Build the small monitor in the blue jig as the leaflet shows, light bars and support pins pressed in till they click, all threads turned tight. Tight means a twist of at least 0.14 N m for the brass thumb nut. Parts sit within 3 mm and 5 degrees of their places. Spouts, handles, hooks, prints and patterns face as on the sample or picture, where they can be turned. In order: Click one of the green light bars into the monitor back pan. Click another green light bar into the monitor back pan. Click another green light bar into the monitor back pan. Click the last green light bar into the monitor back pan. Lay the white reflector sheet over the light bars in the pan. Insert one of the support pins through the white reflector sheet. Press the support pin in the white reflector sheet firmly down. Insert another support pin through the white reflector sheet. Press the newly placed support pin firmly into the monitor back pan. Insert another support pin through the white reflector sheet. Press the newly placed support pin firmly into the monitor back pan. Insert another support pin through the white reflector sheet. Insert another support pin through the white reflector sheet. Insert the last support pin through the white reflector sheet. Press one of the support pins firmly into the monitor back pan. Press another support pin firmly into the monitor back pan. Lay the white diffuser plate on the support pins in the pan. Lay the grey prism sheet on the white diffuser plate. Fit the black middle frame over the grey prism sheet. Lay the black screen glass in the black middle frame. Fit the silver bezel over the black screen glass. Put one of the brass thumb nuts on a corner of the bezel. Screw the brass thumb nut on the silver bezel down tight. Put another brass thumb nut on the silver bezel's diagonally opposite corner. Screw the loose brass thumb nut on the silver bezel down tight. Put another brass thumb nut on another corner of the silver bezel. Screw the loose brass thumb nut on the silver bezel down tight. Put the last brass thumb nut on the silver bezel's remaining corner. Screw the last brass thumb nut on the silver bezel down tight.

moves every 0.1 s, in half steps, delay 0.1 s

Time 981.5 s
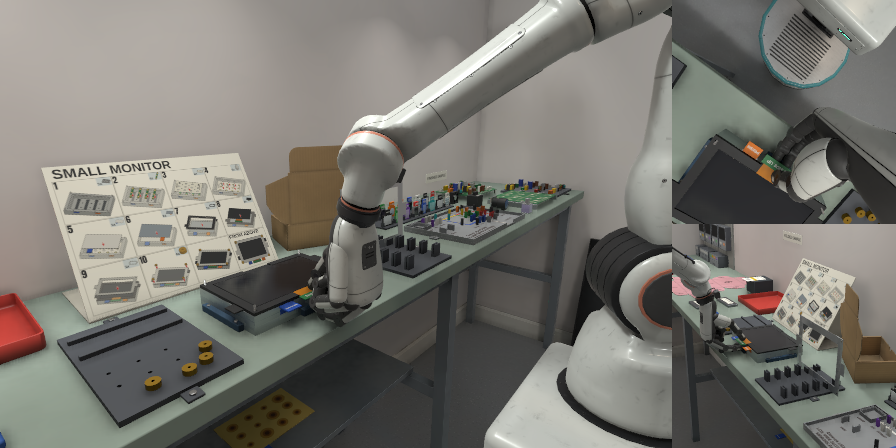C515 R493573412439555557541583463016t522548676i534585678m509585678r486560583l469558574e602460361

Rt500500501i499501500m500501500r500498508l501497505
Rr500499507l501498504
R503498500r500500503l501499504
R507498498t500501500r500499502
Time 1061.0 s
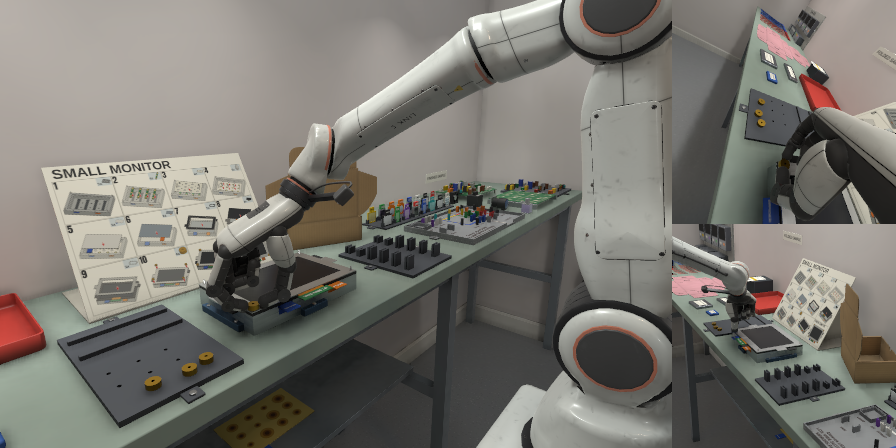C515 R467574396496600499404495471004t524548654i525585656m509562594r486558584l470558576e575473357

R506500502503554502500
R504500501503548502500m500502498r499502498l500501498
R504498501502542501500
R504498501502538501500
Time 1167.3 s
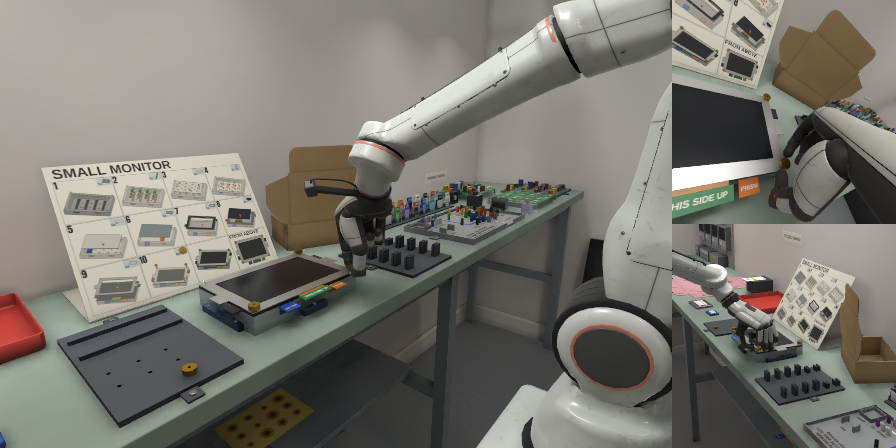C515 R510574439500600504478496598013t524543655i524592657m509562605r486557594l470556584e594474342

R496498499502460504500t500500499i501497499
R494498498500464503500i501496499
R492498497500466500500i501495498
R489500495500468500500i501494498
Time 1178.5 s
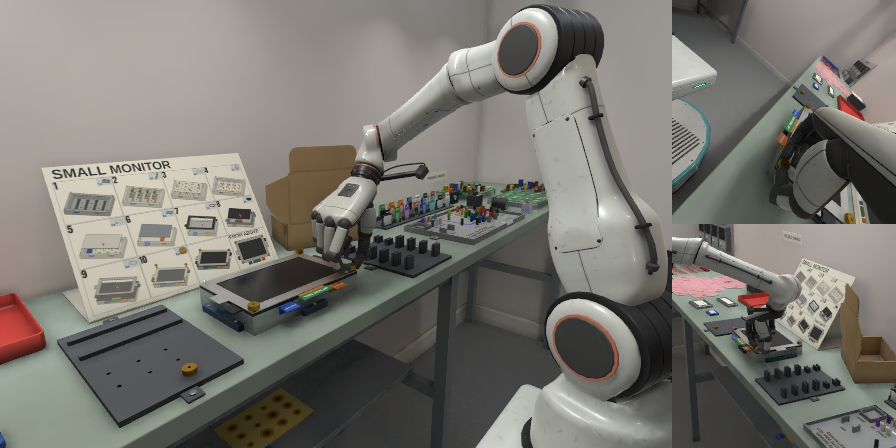C515 R508574439497600498442497419005t525547655i526585657m509561605r486557594l470555584e568480381

Rt500502498i500497498m500500498r500500498l500500498
Rt501506497i501496497m500499495r500500496l501500496
R503498500500514500500r500500496l501501496
R503498500501542498500t501506498i501495498m500500495r500500496l501501496
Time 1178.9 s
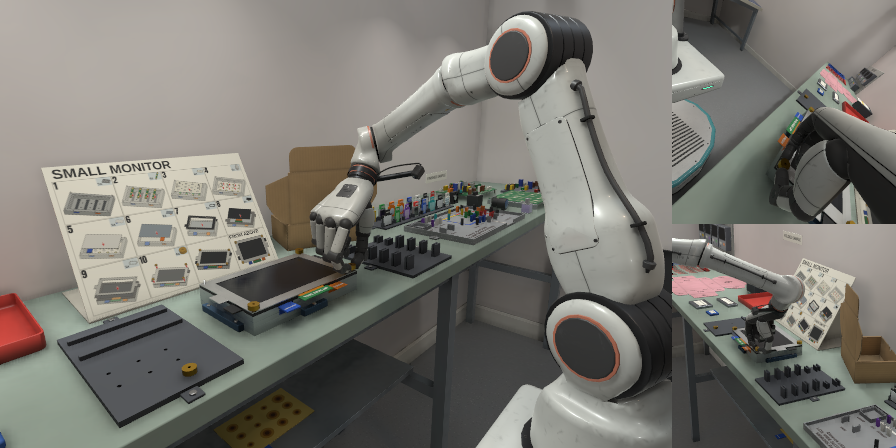C515 R508574438497600497445496417005t525546654i526583656m509561603r486557592l470555582e567481383

R504496498500570500500m500500495r500500496l501501496
R504496498502590501500r500500496
R504496498502598501500i500496499m500500496r500501496l500501497
R505496496503598502500m500500496r499501496l500501497
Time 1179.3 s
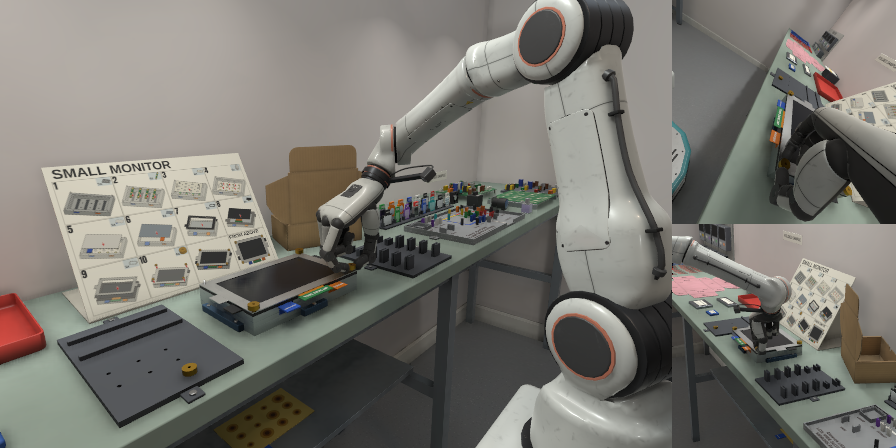C515 R508574439497600498413496451004t525547654i526583656m509561597r486557586l471557577e574476372

R505496496503592502500
R505498496503580502500t501506498m500501496r499501496l500501497
R504498495504568501500t501507498i501494498
R502498497504560501500
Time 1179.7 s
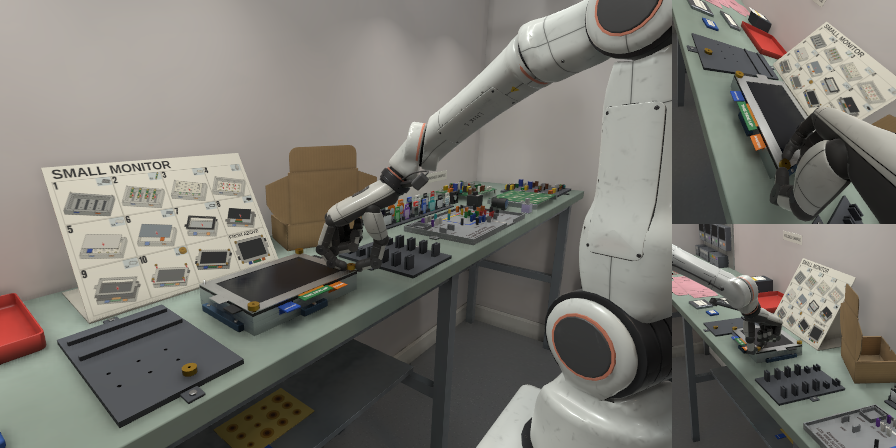C515 R509574439496600500402496517004t524547654i525583656m509561593r486558582l470558574e583473351

R502498497504554501500m500502498r500502499l500501499
R502498497503546500500
R502500497503540500500
R502500497503536500500r500502499
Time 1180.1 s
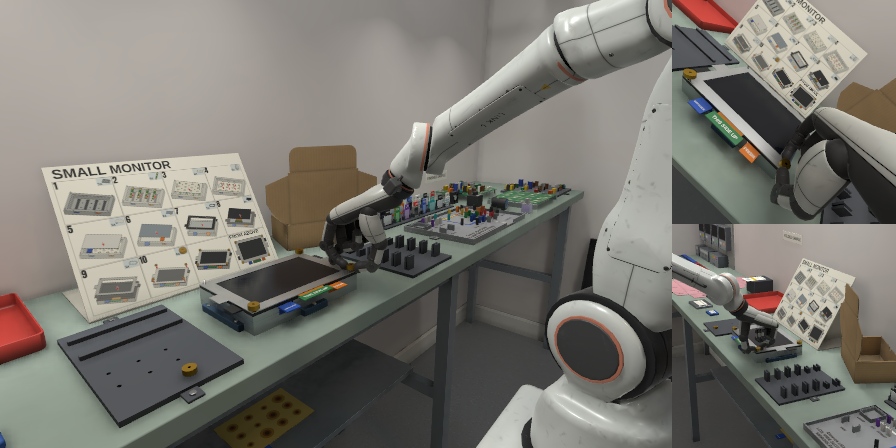C515 R509574439496600502417495556004t524548654i525584657m509563589r486560580l469559572e590473340

R502500497503534500500
R502500497501532498500
R502500497501530498500
R502500497501530498500
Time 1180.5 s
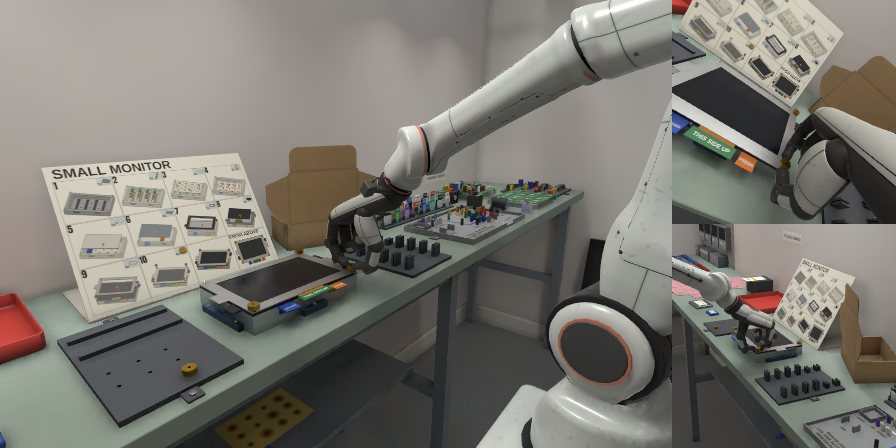C515 R509574439496600503435495575004t524548654i525584657m509564589r486561579l469559572e593474337

R502500497501530498500
R502500497501532498500
R502500497501536498500
R502500497501540498500
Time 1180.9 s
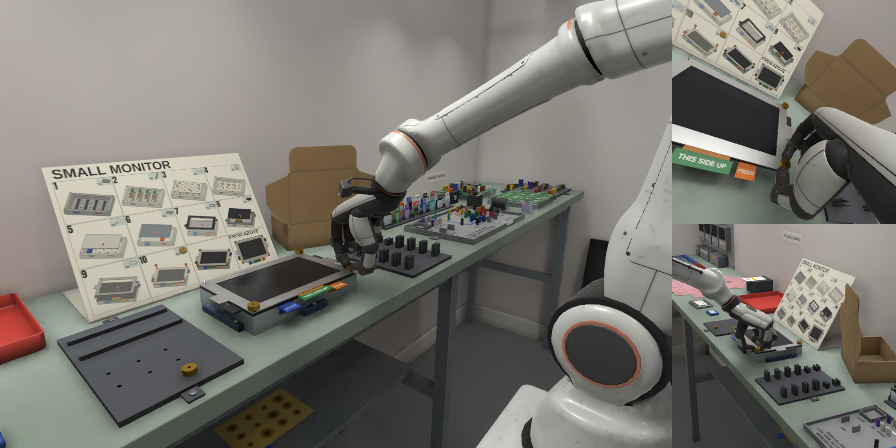C515 R509574439497600504454495589004t524549654i525584657m509564589r486561579l469559572e596474337

R502500497501546498500
R501500496501558498500
R501500496500574497500
R501500496500586497500
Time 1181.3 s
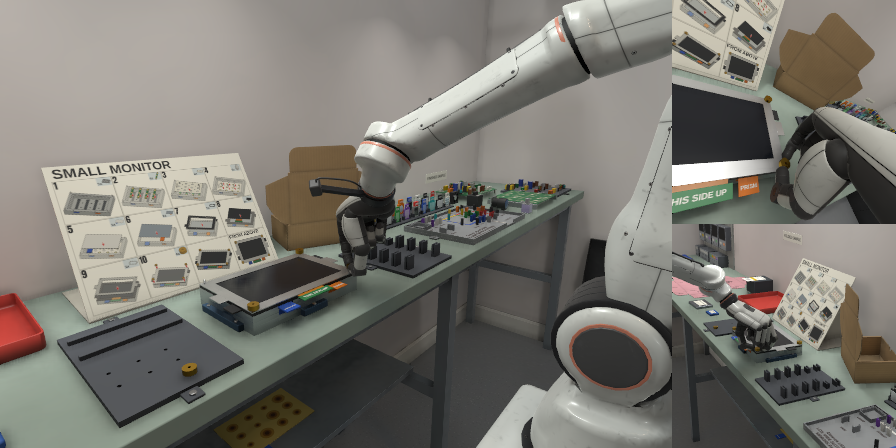C515 R510574438498600505482495598004t524549654i525584657m509564589r486561579l469559572e594474342

R501500496500594497500
R500500497500596497500
R498500496500598497500
R498500496500602497500
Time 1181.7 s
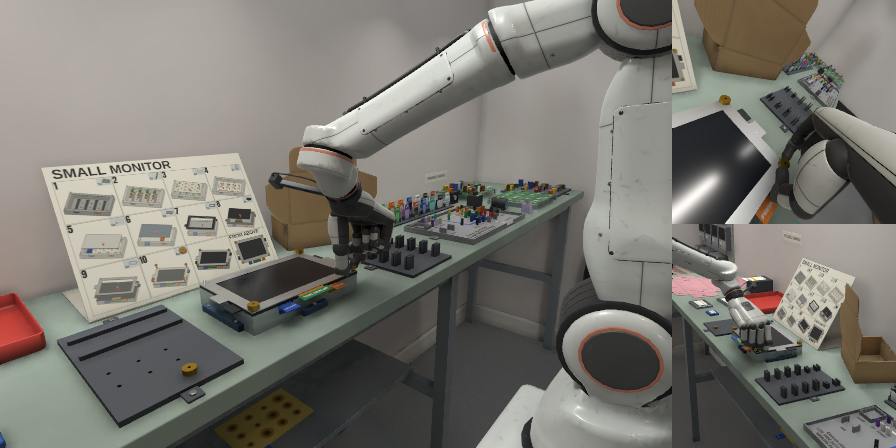C515 R510574438500600505554496584004t525549654i525584657m509564589r486561579l469559572e578473354

R498500496498604496500t501504498i502493496
R497500498497604498500
R498500499497604500500
R498500499497602500500t500503499i500494498
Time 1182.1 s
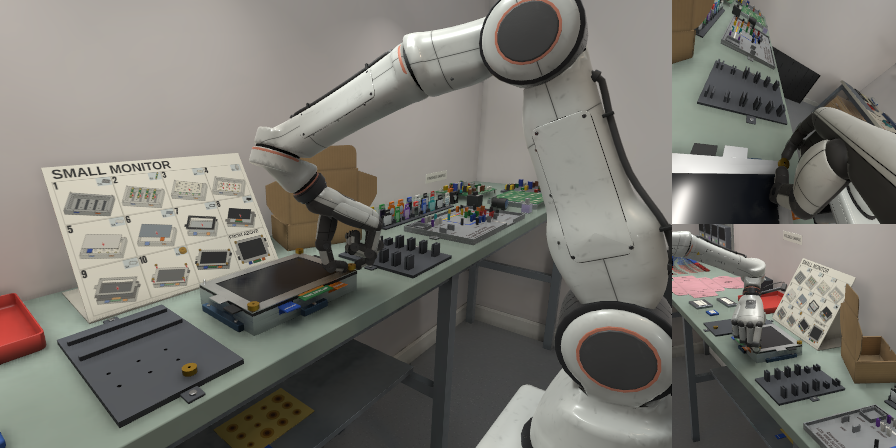C515 R509574438504600503598496522004t525549654i526584657m509564589r486561579l469559572e557479368

R498500499498588499500t500501500i500498500
R498498499498570499500t500499500i500501500
R500498497497540500500i500502500
R501500498t500498500i500502500
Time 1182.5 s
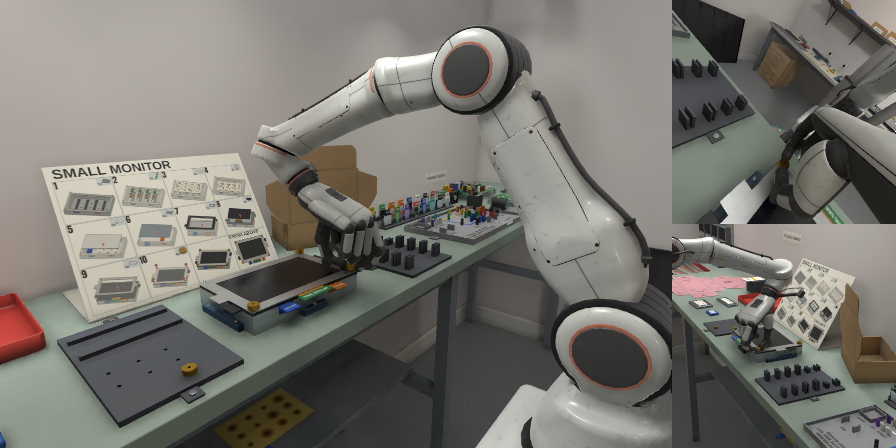C515 R509574437504600500590496457006t525547655i526584658m509564589r486561579l469559572e549486381

Rt500498500i500502500
Rt500495500i499505500m500499502r500499502l500499502
Ri499504499m500499508
Rt499495500m500497510r500497508l501497507
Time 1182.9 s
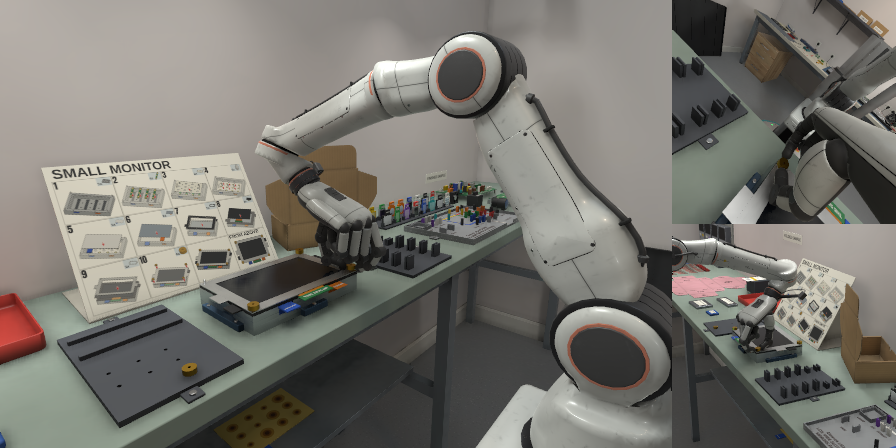C515 R509574437504600499588496452010t525545655i526588657m509564590r486561580l469559572e548486382

R503500500500488500500m500498510r500498505l501498504
R503500500500460500500m499500508r500496506l501498508
R504498498500432500500r500497505
R504498498500412500500m500501503l501499506
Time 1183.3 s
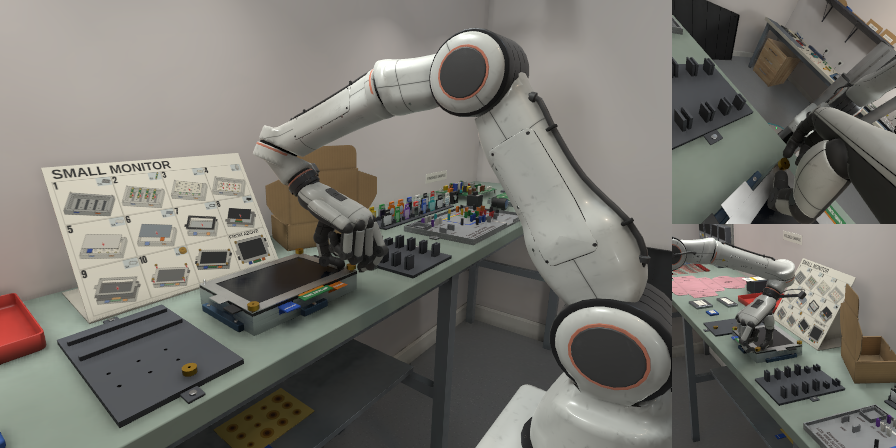C515 R509574437504600499593496464013t525541654i525590657m509561602r486558587l469556579e549485380

R504498498500400500500t499500501m500500502r500500503
R504498498503396500500t500501501r500501502
R504498498503396500500r500501502
R504498501502396501500
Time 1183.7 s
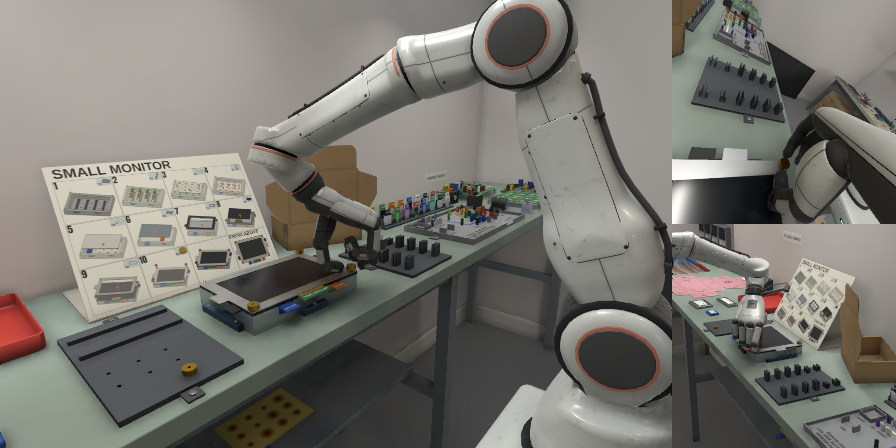C515 R509574438504600502594496535014t524541654i525591657m509561605r486556592l470555585e559478366

R504498501502396501500t499500501r499501502
R506498499502400501500
R503500500502406501500r500501501
R503500500502412501500
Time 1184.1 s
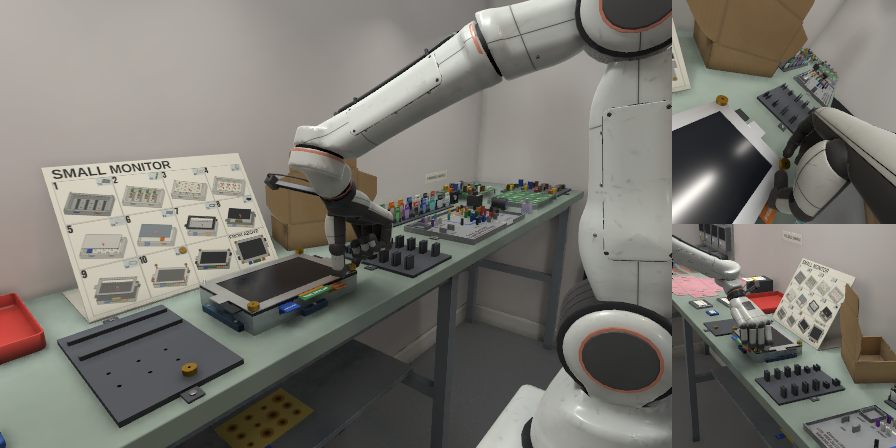C515 R509574438502600504543496590013t524542655i525591657m509561605r486557594l470555585e580473353

R503500500500416503500
R504500501502428504500
R502498501502442504500
R498498499500452503500t500501499i500497499
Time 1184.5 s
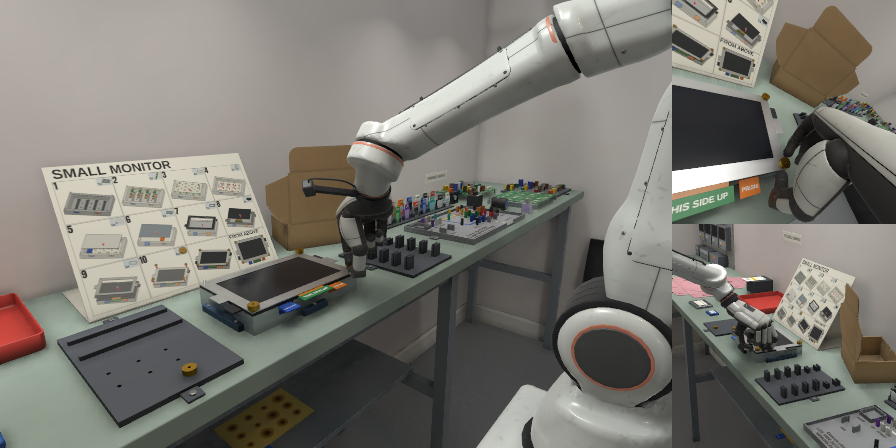C515 R510574438500600504482496598014t524542655i524592657m509561605r486557594l470555585e594474342

R496498499502458501500i501495499
R494500498502462501500i501493498
R492500497500466503500
R490500493500468503500i501492497
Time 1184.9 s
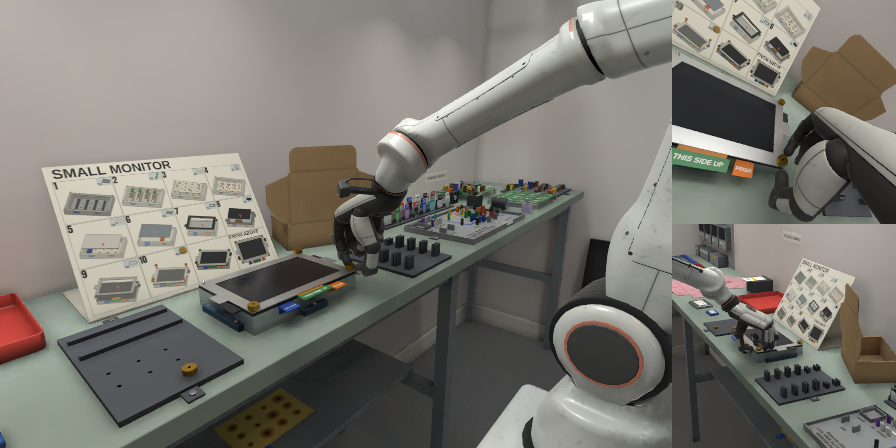C515 R511574439499600504454495589014t524543654i524595658m509561605r486557594l470555585e595474337

R489500492500466500500i501491496
R487500491500466500500i502490496
R485500489500466500500i502490495
R483500485499464502500i502490495
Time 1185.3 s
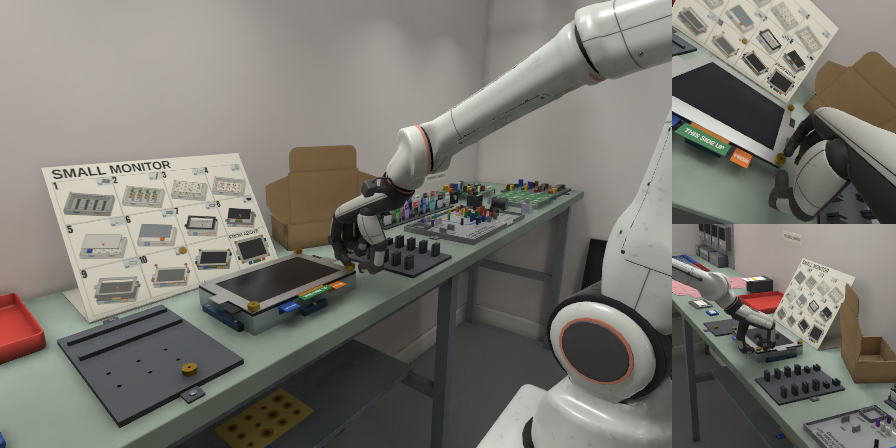C515 R512574441497600505433495574013t524543654i524593658m509561605r486557594l470555585e593474337

R483500483497460500500
R483500480497454500500i502491495
R481502476497450500500i502493495
R480502473496442502500
